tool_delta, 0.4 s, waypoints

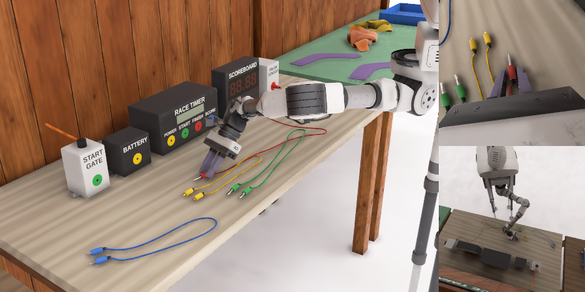R -69 765 1357, -53 73 -43, -63 -1 77, 22. Base. Camera 781, -2 45 89, 100 4 0

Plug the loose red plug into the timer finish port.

R499501501499500500478 B500500500
